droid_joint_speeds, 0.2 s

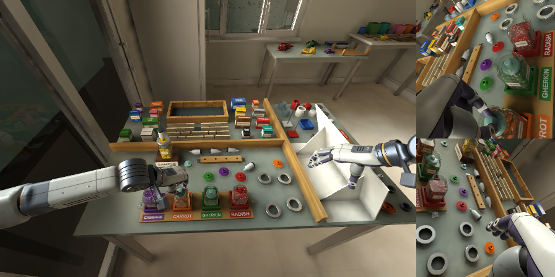R joints 52 101 -66 118 113 -44 -39, 400 -400 243, 0 0 -100, 71 71 0, 96, tips 15 -12 123, 21 106 124, 4 106 125, -13 107 122, -28 104 102. L joints 54 51 -81 124 44 -52 28, 424 90 127, 0 0 -100, -64 77 0, 2, tips 15 -34 124, 16 -58 125, 7 -45 63, -10 -42 56, -22 -42 51. Torso joints 866. Base. Camera 131 -3 699, 70 -3 -72, -4 -100 0

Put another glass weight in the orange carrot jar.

[0.00, 0.00, 0.00, 0.00, 0.00, 0.00, 0.00, 0.00, 0.000, 0.000, 0.000, 0.000, 0.000, 0.000, 0.000, 0.000, 0.000, 0.000, 0.000, 0.000, 0.000, 0.000, 0.000, 0.01, 0.00, 0.00, 0.00, 0.01, -0.01, 0.00, 1.00, -0.015, 0.083, 0.030, -0.013, -0.074, 0.028, 0.000, 0.000, 0.000, 0.000, 0.000, 0.000, 0.000, 0.000, 0.000, 0.000, 0.000, 0.000, 0.00]
